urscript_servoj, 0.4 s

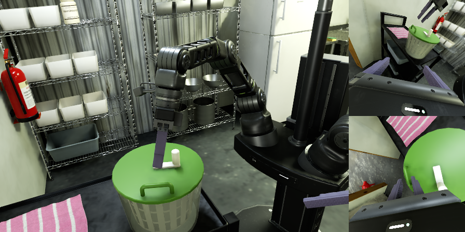R joints -23 37 0 57 -20 71 62, 664 -40 297, 38 14 -92, -55 -76 -34, 29. L joints 96 15 68 105 34 65 77, 497 292 226, 44 -76 -48, -84 -54 9, 110. Torso joints 537. Camera 931 421 692, -52 -73 -45, -79 61 -7
servoj([-0.4080, 0.6379, 0.0009, 0.9867, -0.3445, 1.2440, 1.0760]) # right
rq_move(188) # right
servoj([1.6733, 0.2615, 1.1887, 1.8348, 0.5874, 1.1370, 1.3472]) # left
rq_move(0) # left
set_torso([0.537])

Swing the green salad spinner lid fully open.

servoj([-0.4319, 0.6515, -0.0102, 0.9887, -0.3798, 1.2309, 1.0742]) # right
servoj([1.6726, 0.2624, 1.1883, 1.8343, 0.5868, 1.1374, 1.3475]) # left
